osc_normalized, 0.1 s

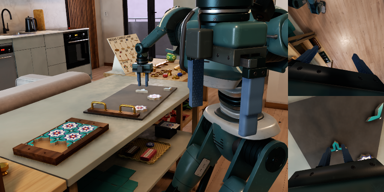R 14 -735 55, 0 0 -100, -74 67 0, 33. L 357 472 339, 0 0 -100, 0 100 0, 110. Base. Camera 589 792 479, -34 -89 -29, -93 36 -3

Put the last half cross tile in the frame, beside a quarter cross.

[-0.002, -0.004, -0.010, 0.000, 0.000, 0.000, 0.39, 0.000, 0.000, 0.000, 0.000, 0.000, 0.000, -1.00, 0.000, 0.000, 0.000]
